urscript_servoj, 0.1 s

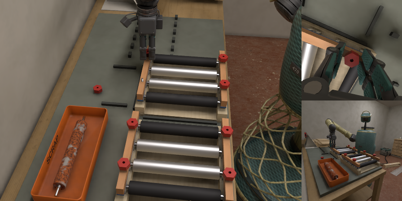R joints 137 46 49 114 -63 -75 -107, 655 -224 126, 0 0 -100, -34 -94 0, 38. Torso joints 433. Base. Camera 977 692 814, -25 -68 -69, -94 34 0
servoj([2.3976, 0.8046, 0.8483, 1.9943, -1.0959, -1.3119, -1.8707])
rq_move(169)
set_torso([0.433])
set_base([0.000, 0.000, 0.0000])

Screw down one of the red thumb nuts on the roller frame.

servoj([2.3730, 0.8177, 0.8834, 1.9933, -1.1103, -1.3339, -2.1037])
set_torso([0.432])
set_base([0.000, 0.000, 0.0001])
